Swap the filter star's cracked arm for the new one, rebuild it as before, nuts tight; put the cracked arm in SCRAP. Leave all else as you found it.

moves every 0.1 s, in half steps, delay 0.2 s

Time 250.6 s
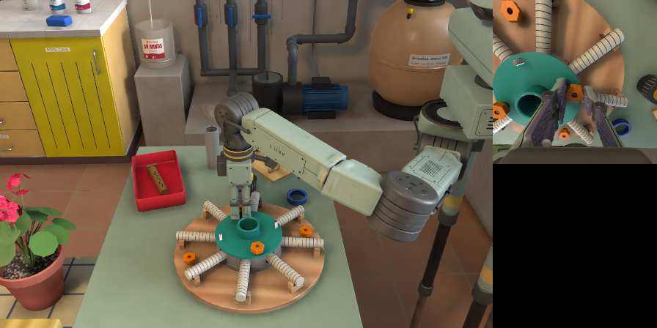C534 R493671460500600500509500600026e562627405

R500500500500524500500
hold
R500500500499492502500
R500500500499450502500
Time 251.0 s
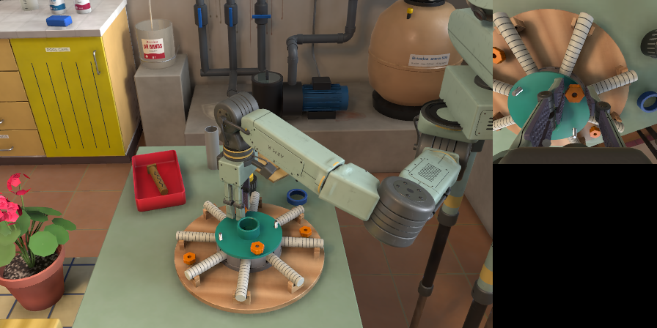C534 R493671460500600500549500587034e562630405

R500500500500404500500
R500500500501386498500
R500500500500382500500
R498500499500380500500
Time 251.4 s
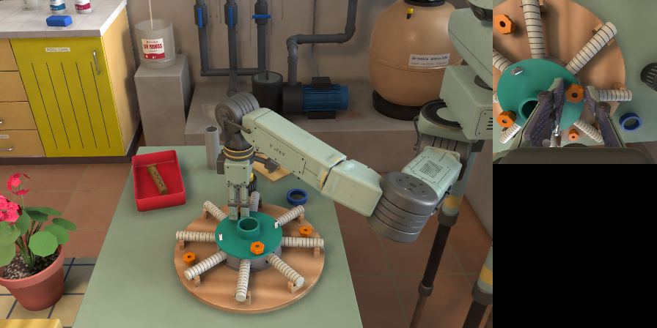C534 R493671460500600500504500600034e562627405

R500500500502382501500
R501498498502382501500
R500500500500378500500
R500500500500382500500e503486503
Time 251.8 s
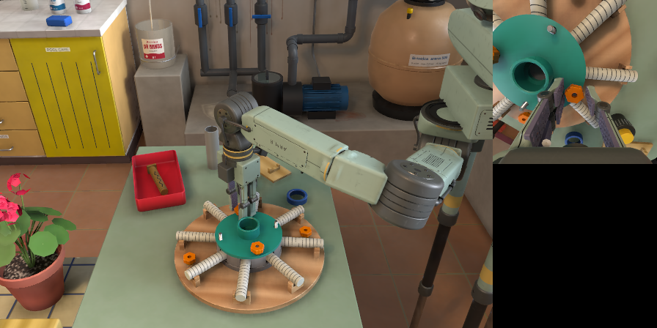C534 R493671460500600500424500565034e564621406

R500500500500380500500
R500500500500382500500e501502498
R500498500500380500500e501504498
R500500500500378500500e502500499
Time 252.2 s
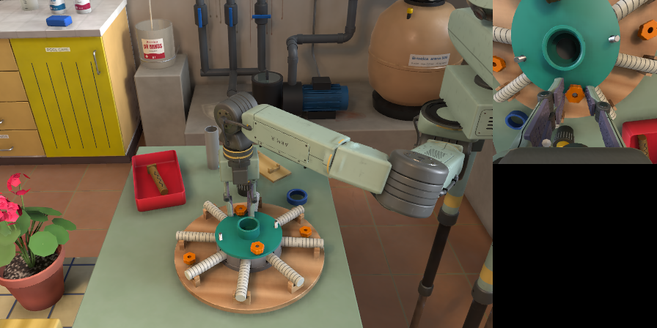C534 R493671460500600500402500482034e566616407

R500500500500380500500e502500499
R500500500499382502500e502494501
R500500500500382500500e501502498
R500500500500380500500e500500500
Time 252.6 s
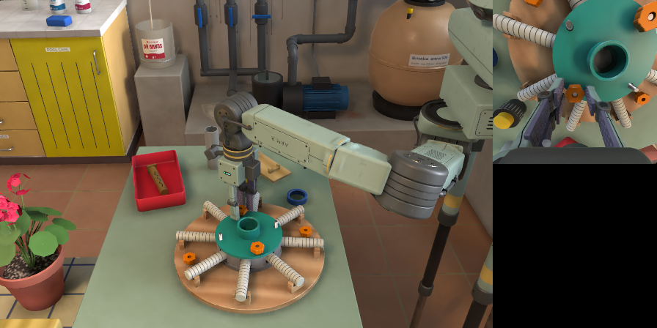C534 R493671460500600500453500412034e565617407

R500500500500380500500e499508498
R500500500500378500500
R500500500500382500500e500502500
R500500500500380500500e501504498
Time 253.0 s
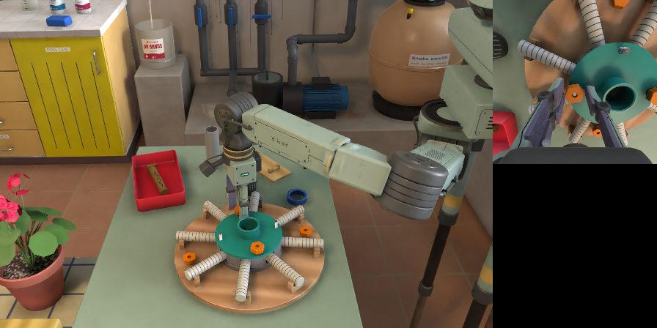C534 R493671460500600500541500409034e565617406

R500500500500380500500e501504498
R500500500500380500500e502496501
R500500500500380500500
R500500500500382500500e508470508
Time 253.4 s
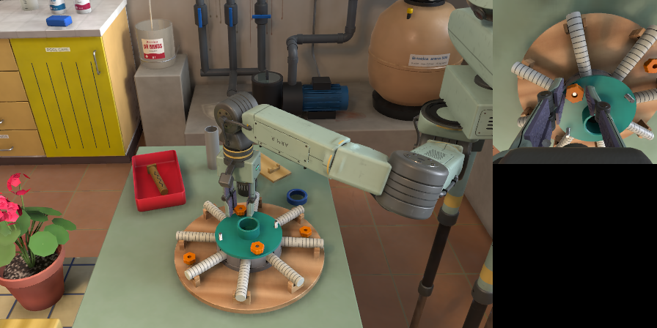C534 R493671460500600500597500475034e566617406

R500500500500388500485e502496501
R500500500500432500500e497514495
R498500499500476500500
hold
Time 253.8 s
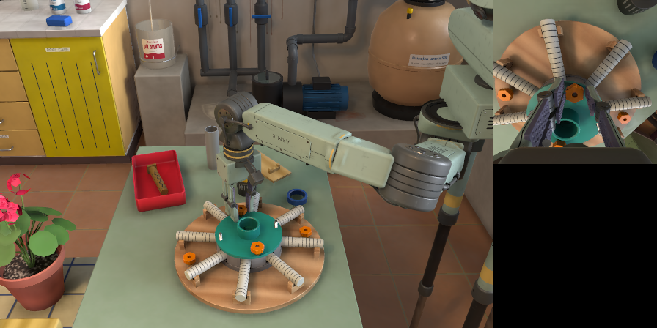C534 R493671460500600500584500554032e566614407

hold
hold
hold
R500500500499500502490
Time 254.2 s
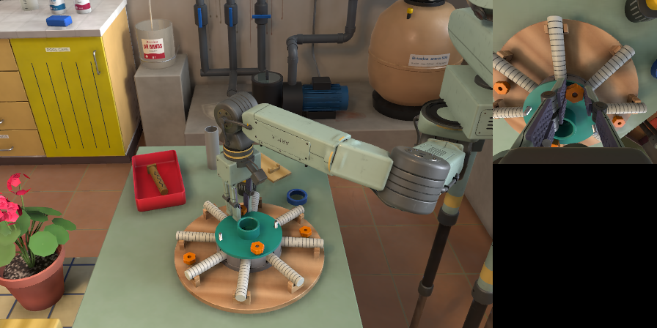C534 R493671460500600500581500558026e566615407

hold
hold
hold
hold
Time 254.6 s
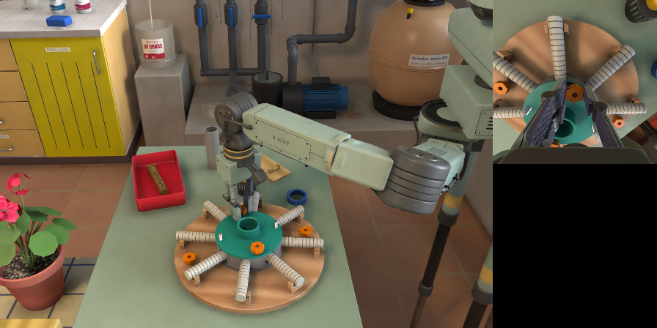C534 R493671460500600500581500558026e566615407

R498500499500550500500
R498500499500598500500
R500500500500618500500
R500500500500618500500
R499500502500620500500e487538494
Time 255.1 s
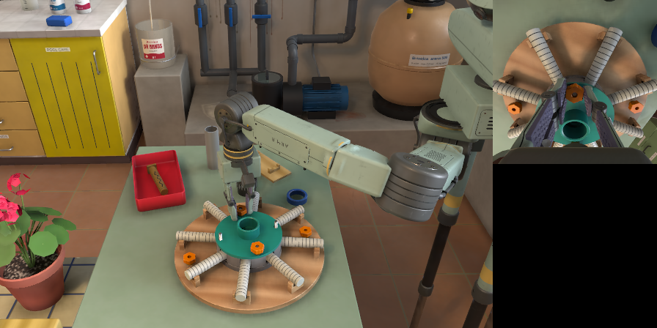C534 R493671460500600500599500516026e565618406

R499500502500616500500
R499500502500616500500
R500500500500618500500e498504499
R500500500500618500500
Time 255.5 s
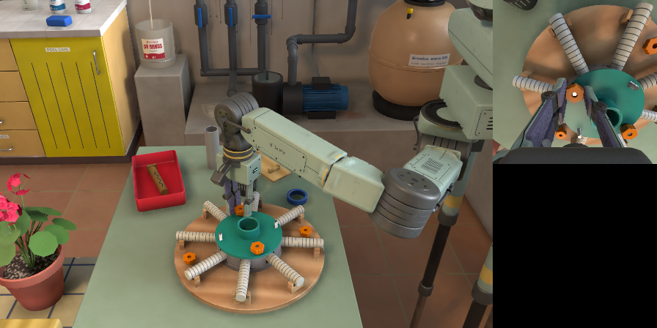C534 R493671460500600500575500434026e563625405

R500500500500618500500e496512499
R502500501500616500500e504490501
R502500501500616500500
R502500501500616500500e498508499
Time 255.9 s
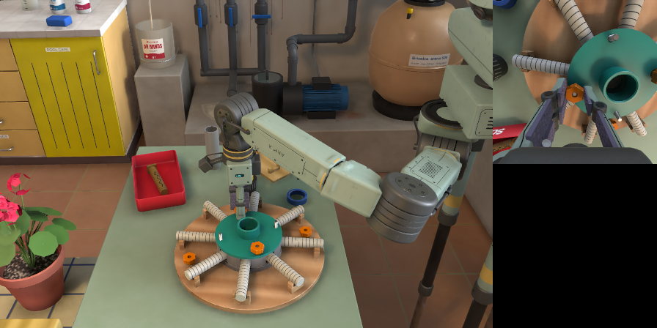C534 R493671460500600500495500400026e562627405

R500500500500618500500e502494501
R500500500500618500500
R500500500498618499500e498504499
R500500500500616500500e502494501
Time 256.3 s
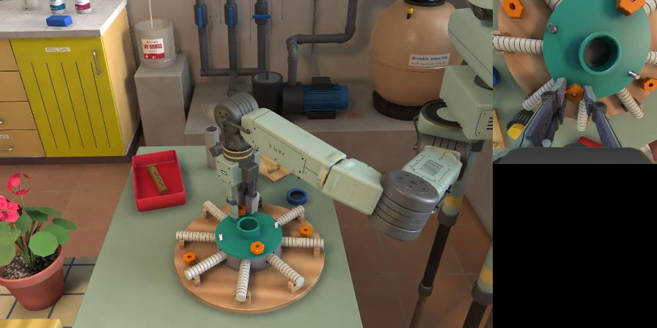C534 R493671460500600500420500441026e563626405

R500500500500618500500
R501500498499616502500e500502500
R501500498499620502500e504492499
R501500498499616502500
